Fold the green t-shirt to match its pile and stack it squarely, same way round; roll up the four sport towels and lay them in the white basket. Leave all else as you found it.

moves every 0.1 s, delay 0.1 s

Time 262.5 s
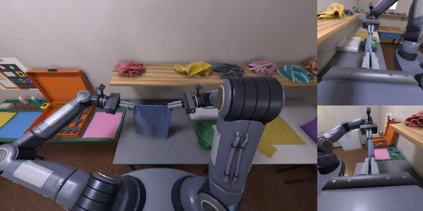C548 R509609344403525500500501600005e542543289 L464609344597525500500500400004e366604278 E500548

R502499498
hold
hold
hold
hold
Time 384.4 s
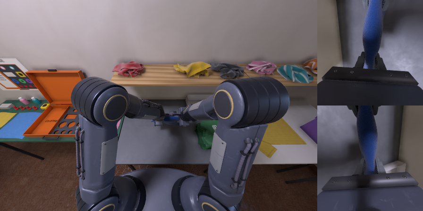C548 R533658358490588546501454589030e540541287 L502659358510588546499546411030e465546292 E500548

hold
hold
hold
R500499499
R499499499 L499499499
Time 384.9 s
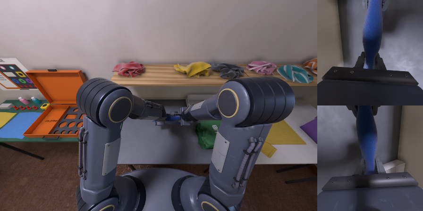C548 R534658358490588547501453588030e542541287 L503659359510588547499547412030e467546291 E500548

L498499499
hold
hold
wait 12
B500498500
B500496500
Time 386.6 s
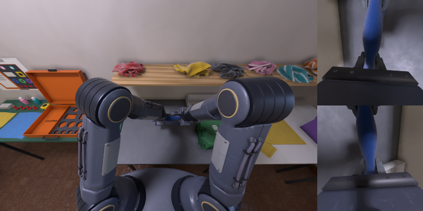C548 R534658358490588547501453588030e542541287 L502659359510588547499547412030e467546291 E500548

B499495500
B499495500
B499493500
B499492500
R500500499 B498491500
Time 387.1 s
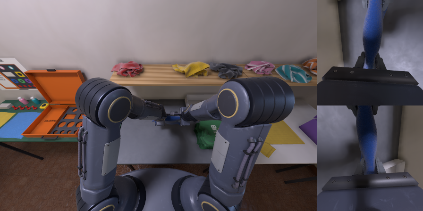C548 R534658358490588547501453588030e542541287 L503659359510588547499547412030e467546291 E500548

B498491500
B499490500
B499490500
B498490500
B498490500
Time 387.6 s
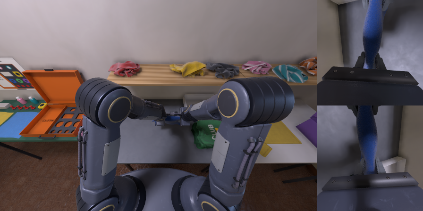C548 R534658358490588547501453588030e542542287 L502659359510588547499547412030e467546291 E500548

B499490500
B499490500
B499491500
B499492500
B499493499
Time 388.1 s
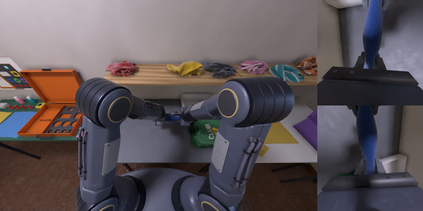C548 R533658358490588547501453588030e541542287 L502659359510588547499547412030e466546291 E500548

B499494499
B499496500
B499498501
B500499500
hold
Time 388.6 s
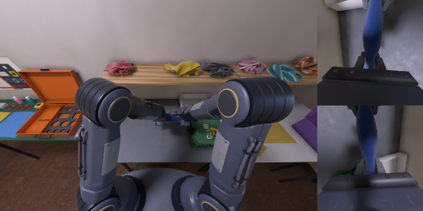C548 R533658358490588547501453588030e541541287 L502659359510588547499547412030e466546291 E500548

B500498500
B499497500
B499496500
B499495500
B499493500
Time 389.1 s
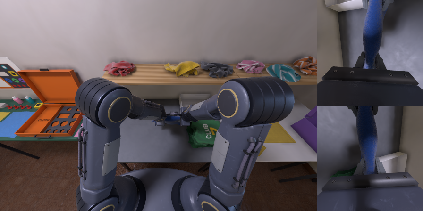C548 R534658358490588547501453588030e542541287 L502658359510588547499547412030e467546291 E500548

B499492500
R500499499 B499492500
B499491500
B498490500
B498490500
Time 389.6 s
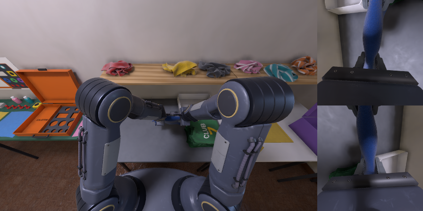C548 R534658358490588547501453588030e542541287 L502659359510588547499547412030e467546291 E500548

B499490500
B499490500
B498490500
B498490500
B499491500
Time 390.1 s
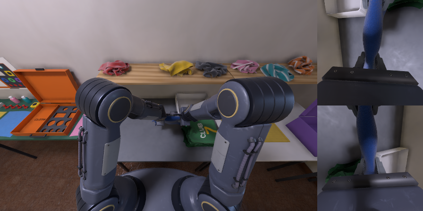C548 R533658358490588547501453588030e541541287 L502659359510588547499547412030e466546291 E500548

B499492500
B499492500
B499493500
B499495500
B499496500
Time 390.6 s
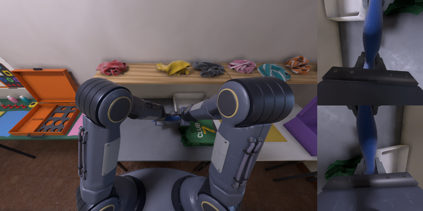C548 R533658358490588547501453588030e541541287 L502659359510588547499547412030e466546291 E500548

hold
B500498500
hold
B500499500
B500498499
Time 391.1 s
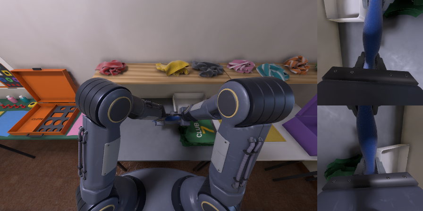C548 R533658358490588547501453588030e541541287 L502659359510588547499547412030e466546291 E500548

B499496500
B499494500
B499493500
B499492500
B499491500
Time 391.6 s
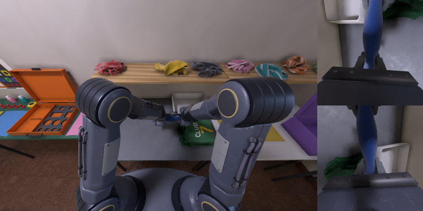C548 R533658358490588547501453588030e542541287 L502659359510588547499547412030e467546291 E500548

B498491500
B498490500
B498490500
B499490500
B499490500
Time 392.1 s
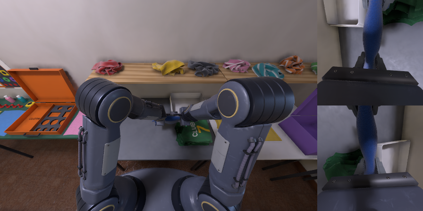C548 R533658358490588547501453588030e541541287 L502658359510588547499547412030e466546291 E500548

B499490500
B498491500
B498492500
B499492500
B499493500
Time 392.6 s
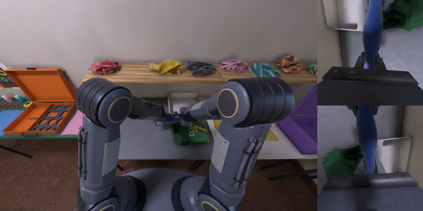C548 R534658358490588547501453588030e542541287 L502658359510588547499547412030e467546292 E500548

B499495499
B500497499
B500498500
hold
B500499500
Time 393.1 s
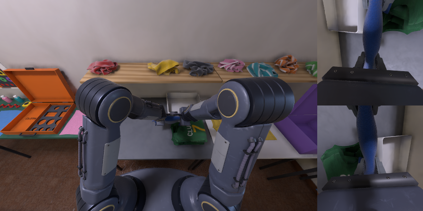C548 R533658358490588547501453588030e541541287 L502659359510588547499547412030e466546291 E500548

B500498500
B499496500
B499495500
B499494500
B499493500
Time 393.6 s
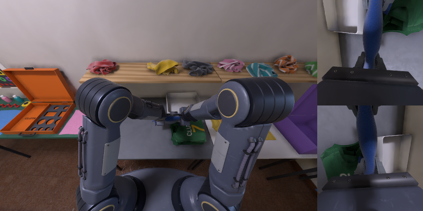C548 R533658358490588547501453588030e542541287 L502658359510588547499547412030e467546291 E500548

B499492500
B499491500
B499490500
B498490500
B498490500
